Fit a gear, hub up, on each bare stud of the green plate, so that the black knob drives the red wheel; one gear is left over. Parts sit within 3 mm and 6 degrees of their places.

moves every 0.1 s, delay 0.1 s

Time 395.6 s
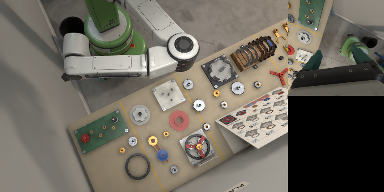C577 R448703318497600499413498549094e532643314

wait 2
R500503497498500500500
R499507492496499501500e501508500
R498510487494498502500e500514500
R497514482492498502500e502517500
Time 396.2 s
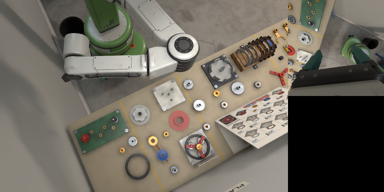C577 R447704317496600496412498548094e532645314

R496517478490497503500e502521500
R495519474488496504500
R493519471486496504500e501528501
R492521469484495504500e500539502
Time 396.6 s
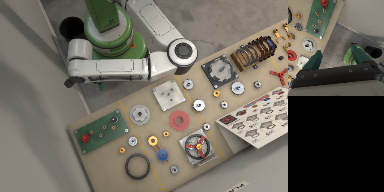C577 R446711307493598482410502544094e533653314

R492519467483494505500e499538504
R492517467483494506500e499535506
R491514468483493506500e499535506
R491511469483492506500e496536507
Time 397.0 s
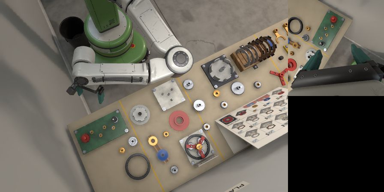C577 R443720293489590458407505536094e532669316

R492509471484492506500e496533508
R493507474485492506500e496530508
R494503478485493506500e495529509
R495501482487494505500e495527510
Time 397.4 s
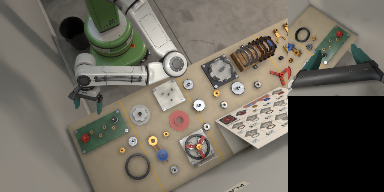C577 R440724281488577437403504524094e530683319

R497500485489494504500e495522508
R498500488491495504500e496517507
R498499492493496503500e497513505
R499499495496498502500e497508504
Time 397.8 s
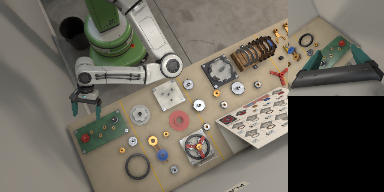C577 R438725274489565424401501515094e528692323

R499499498
hold
hold
R501500499500499500460
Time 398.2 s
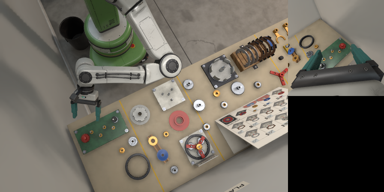C577 R438724272490562422401500513094e528694324

R509502494500498500460
R520505488499497500460
R533508481499496500500
R541510475499495500500
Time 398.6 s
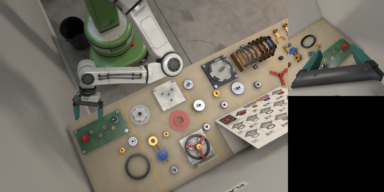C577 R443725270492561421401500510094e530694326

R546510471499494500462
R548511471499493500500
R548511472499493500500e519497520
R547511472499494500500e515498518
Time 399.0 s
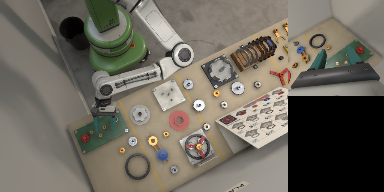C577 R462730258499560420400500501059e541691334

R547511471499494500500e513496515
R547511471499493500500e510496511
R547511472499494499500e508497509
R547512472499494499500
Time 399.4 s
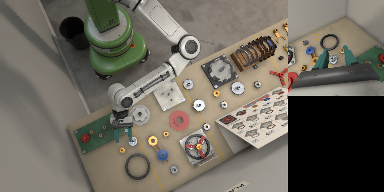C577 R483735246507559420400500491048e547690341

R547511472499493500500
R547511472499493500500
R547511472499494500500
R546512472499494500500
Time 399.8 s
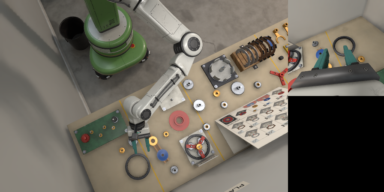C577 R504740234515558420402501482048e549688343

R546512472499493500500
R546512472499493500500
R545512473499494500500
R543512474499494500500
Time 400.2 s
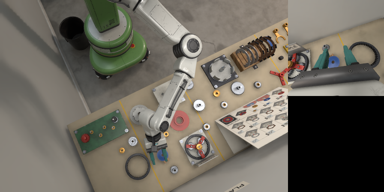C577 R524746222523557421404500472048e547687340

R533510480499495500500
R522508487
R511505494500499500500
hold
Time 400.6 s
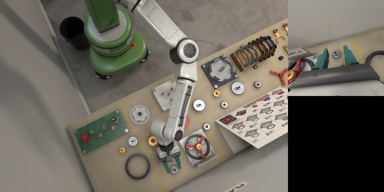C577 R540750214528556422406500466048e544687334

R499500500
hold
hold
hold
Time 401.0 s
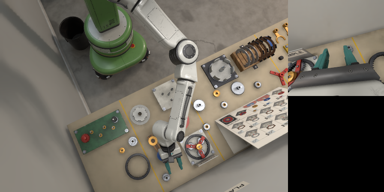C577 R540751213528556422406500465048e543686334

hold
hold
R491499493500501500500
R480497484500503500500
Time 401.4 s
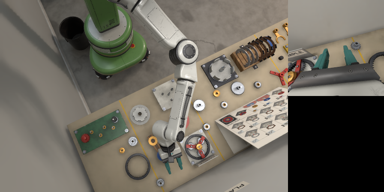C577 R540751213528556422406500465048e543687334

R468497476500505499500
R464497472500506500500
R468500475499505500500
R478502483499504500500
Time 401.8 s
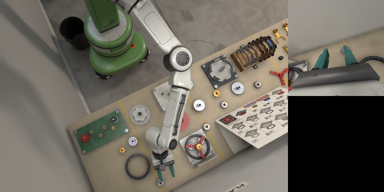C577 R529750203523556421404500472048e535685324

R488502492500502500500
hold
hold
hold
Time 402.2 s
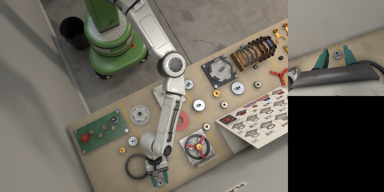C577 R523751199521556420403500475048e530685320

R501509496
R502519491
R502522490
R502519493500500500460
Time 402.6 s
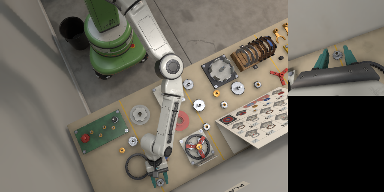C577 R523755197521556420403500475048e526686318

R501515497500500500460
R501509499500500500460
R500504499
R500501500500500500460
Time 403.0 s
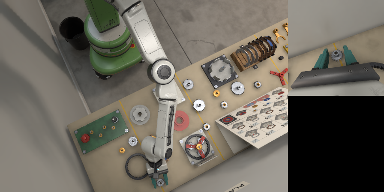C577 R524762195521556420403500475044e520688314

R500500500500500500465
R500499500
hold
hold
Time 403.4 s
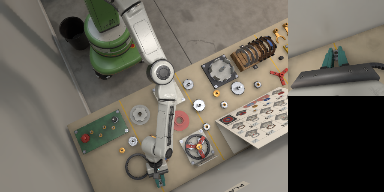C577 R524762194521556420403500475018e519689314

hold
R498489502
R494479505500502500500
R483474513500504500500
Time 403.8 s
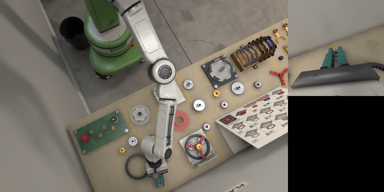C577 R523759195520556420403500475017e521688315

R470475521500506500500
R461479527500507500500
R458484530500508500500
R456489531500508500500
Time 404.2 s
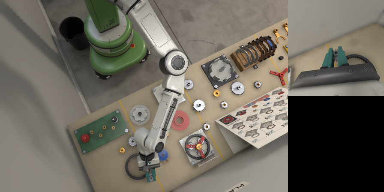C577 R510749204513556418401500484017e532686322

R456492532500508500500
R456495532500509500500
R455496532500509500500e505510511
R455497532500509500500
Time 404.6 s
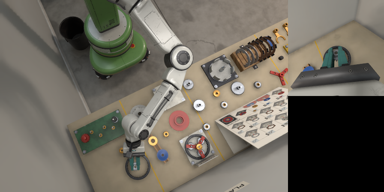C577 R491746217503556417400500497017e538688329

R455498532500509500500
R456499532500508500500
R456500531500508500500
R455500532500509500500
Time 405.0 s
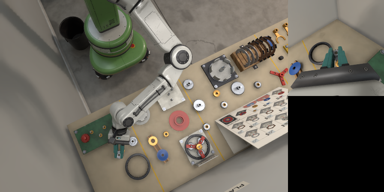C577 R471745231492556417400500509017e538692332

R455501532500509500500
R456502532500509500500e491512500
R457503532500508500500e489514500
R457503532500508501500e487513498
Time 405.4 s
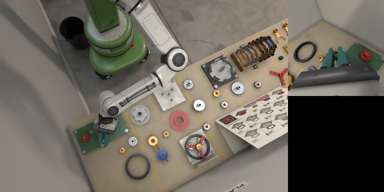C577 R451746244482556419403501523017e535696331

R459504529500508500500e487511496
R468505523501506500500e488510497
R479504516500504500500
R490503508500503500500
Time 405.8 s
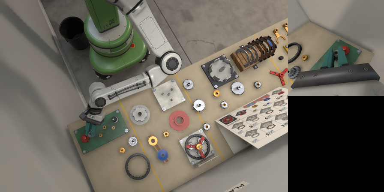C577 R436748255473556422405500532017e529701330

R497501502
hold
hold
R500504501500499500500
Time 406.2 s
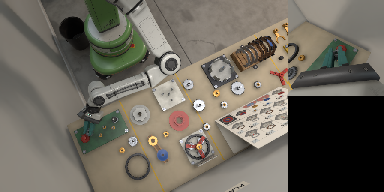C577 R434749256472556422406500534017e529702330

R500510501
R500512501500499500500
R500512501
R500512500
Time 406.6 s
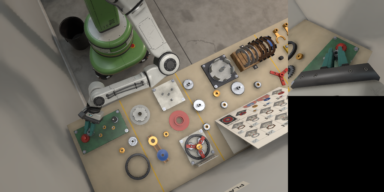C577 R434753257473556422406500533017e528704331

R500511500
R500510500
R500509500
R500505500
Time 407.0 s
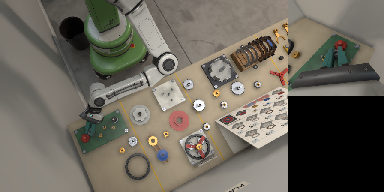C577 R434758257473556422405500533017e527706332

hold
hold
R500501500500500500514
hold
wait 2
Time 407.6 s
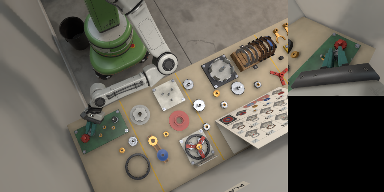C577 R434758257473556422406500533018e526707333

hold
R500499500
hold
R500499500
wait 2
R503489501500499500500
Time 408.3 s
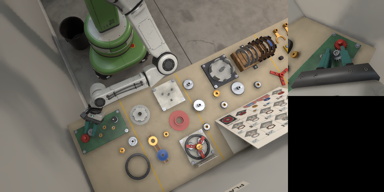C577 R434759257473556422405500533031e526707332

R508478504500497500517
R523475511500493500500
R539478518500489500500e525499524
R549483523501487500500e529502533
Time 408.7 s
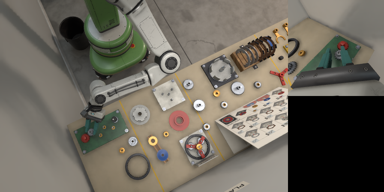C577 R439752259477556420404500528031e530705334

R552488524501486501500e528502537
R553492525501485500500e526500538
R553494525500485500500e524498539
R554496525500485500500e523496540
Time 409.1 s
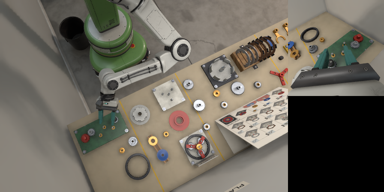C577 R460746270493557418400499508048e542705350

R554498526501484500500e522495540
R554499526501484500500e519494541
R554499526501485500500e518492543
R554499527501485500500e516490543
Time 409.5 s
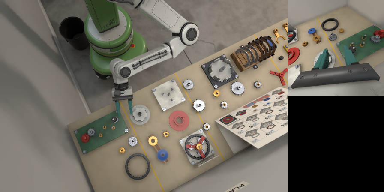C577 R483744281511557419401499485048e551702367

R553500527501485500500e514488543
R553501527501485500500e511487543
R553501527501485500500e509485542
R553502527501485500500e507484541
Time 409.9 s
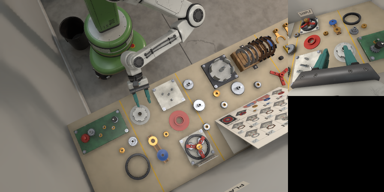C577 R506744294529558424407499464048e557697387

R553503527501485500500e504485540
R553503527501485500500e502485539
R553503527500485500500e499485537
R552504527500485500500e498485534
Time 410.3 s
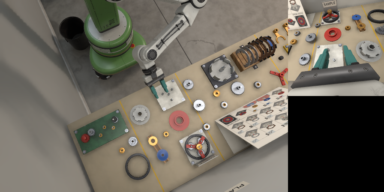C577 R529745306545559433417499444048e559690405

R552505527501485500500e497486531
R551506527501486500500e496487528
R549507526501486500500e495491525
R537509521501489500500
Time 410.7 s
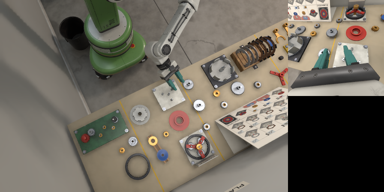C577 R551748318558560445431499427048e557684419

R524509514500493500500
R512505506500496499500
R504501502
R500500500500500500500
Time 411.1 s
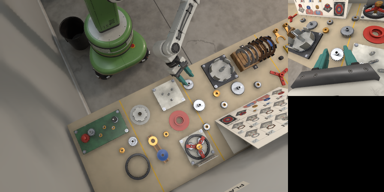C577 R563751325564560452441500419048e556683424

hold
hold
R503509497500501500500
R507518494500502500500
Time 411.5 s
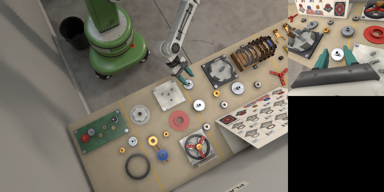C577 R563751325564560452441500419048e556683425

R508521494501502500500
R506519496501501500460
R503515498500501500460
R501510499500501500460
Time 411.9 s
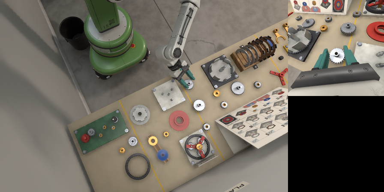C577 R566759323563560452439500421048e556686422

hold
R500501500500500500460
R500500500500500500463
hold
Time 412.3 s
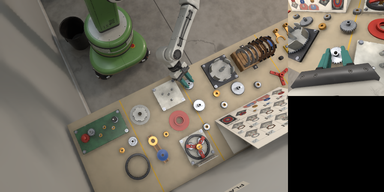C577 R566762323563560451438500421029e555687421

hold
hold
R499488500
R497476499e504488503
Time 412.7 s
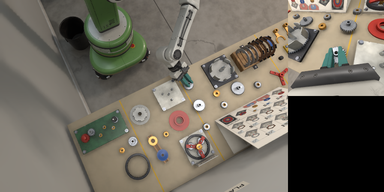C577 R566762323563560451438500421017e555687421

R492463495500501500500e506483501
R484456491499503500500
R474458485499506500500
R465464480500508499500
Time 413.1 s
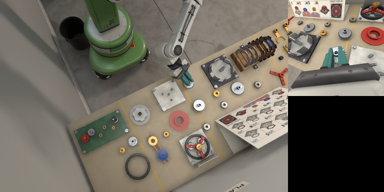C577 R563748321561561450437500423017e558680421

R459472476500508499500
R455479474500509500500e507508466
R453485473500510500500e504514462
R452490473499510500500e501516458
